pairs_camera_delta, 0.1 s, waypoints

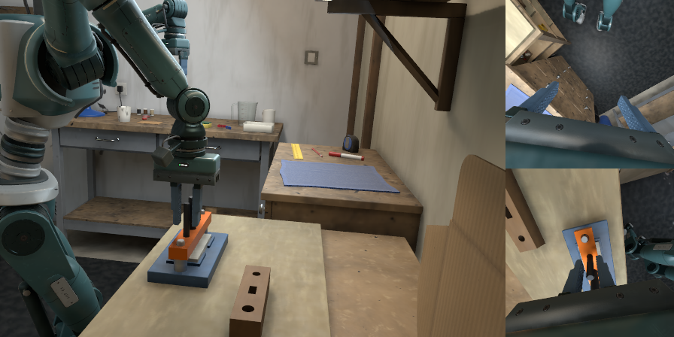R -122 92 798, -5 97 24, -99 -8 11, 24. L -245 -278 1351, -5 97 23, -56 -22 80, 110. Base. Camera 409, 5 -97 -23

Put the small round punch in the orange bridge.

R: position x=+1 y=-29 z=-7 rotation rx=-0.2 ry=-0.7 rz=+0.1 grip=+1 | L: position x=+0 y=+0 z=+0 | base forward=+0 left=+0 turn_left=+0.0
